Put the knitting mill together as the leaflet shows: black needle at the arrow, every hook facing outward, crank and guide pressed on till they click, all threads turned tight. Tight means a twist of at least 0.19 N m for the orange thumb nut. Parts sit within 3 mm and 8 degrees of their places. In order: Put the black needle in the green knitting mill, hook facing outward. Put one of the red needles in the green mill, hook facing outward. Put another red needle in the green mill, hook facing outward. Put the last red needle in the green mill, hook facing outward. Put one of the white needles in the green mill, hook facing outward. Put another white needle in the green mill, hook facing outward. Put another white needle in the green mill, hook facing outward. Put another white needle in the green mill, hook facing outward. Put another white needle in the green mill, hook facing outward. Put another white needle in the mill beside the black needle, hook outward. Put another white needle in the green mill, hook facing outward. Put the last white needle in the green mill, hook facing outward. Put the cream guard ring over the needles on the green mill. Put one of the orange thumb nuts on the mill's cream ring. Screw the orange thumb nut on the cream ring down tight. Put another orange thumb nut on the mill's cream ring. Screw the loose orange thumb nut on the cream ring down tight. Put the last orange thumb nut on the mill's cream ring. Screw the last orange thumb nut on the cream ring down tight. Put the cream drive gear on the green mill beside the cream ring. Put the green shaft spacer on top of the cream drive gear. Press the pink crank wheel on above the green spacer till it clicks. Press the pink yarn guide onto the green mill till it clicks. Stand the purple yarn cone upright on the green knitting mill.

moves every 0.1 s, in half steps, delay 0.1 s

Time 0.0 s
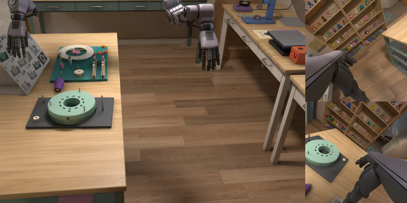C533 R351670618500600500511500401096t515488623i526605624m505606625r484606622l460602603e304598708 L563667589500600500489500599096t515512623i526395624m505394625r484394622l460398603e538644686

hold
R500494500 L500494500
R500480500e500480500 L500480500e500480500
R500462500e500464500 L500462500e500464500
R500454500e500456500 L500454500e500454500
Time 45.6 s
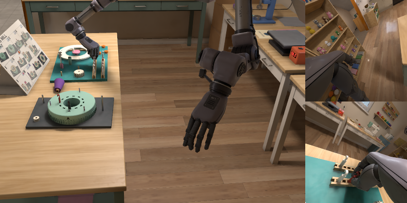C533 R420719702505600501594495467000t514539624i521553625m505543568r489540560l473538555e453620700 L540655444500600500563500578096t515512623i526395624m505394625r484394622l460398603e591633530

R500482500t503510497i499489496m500500497r500501497l500501498
R500464503
R498440504
R498422501m500501498r500501499l500501498
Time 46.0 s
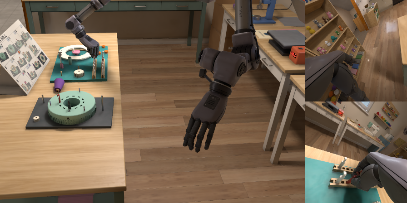C533 R420716702505600501594496467000t514539624i521553625m505543565r488542557l473538553e453616704 L540655444500600500563500578096t515512623i526395624m505394625r484394622l460398603e591633530

R498404497
R499400486
R504426448
R504458408498502497500
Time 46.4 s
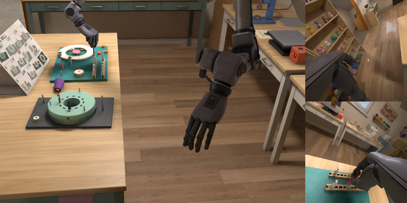C533 R420697702504600502594496467000t514538624i521553625m505544563r488543556l472539551e444589714 L540656444500600500563500578096t515512623i526395624m505394625r484394622l460398603e591633530

R507486381
R505504375
R504512368497504500500
R502514367
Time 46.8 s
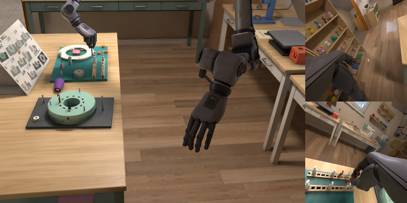C533 R421693679506600501594495467000t514538624i521553625m505544563r488543556l472539551e441588712 L540656444500600500563500578096t515512623i526395624m505394625r484394622l460398603e590633530

R501514370
R503514366500502500500
R504512368
R503512369500502500500
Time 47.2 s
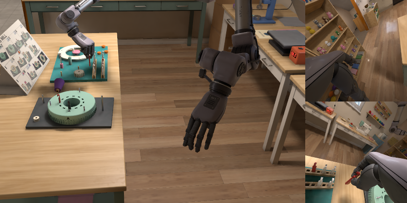C533 R421695652506600500593494465000t514538624i521553625m505544563r488543556l472539551e450614703 L540655444500600500563500578096t515512623i526395624m505394625r484394622l460398603e590633530

R504514368498502501500
R504514370
R504512370500502500500
R503512366500504500500
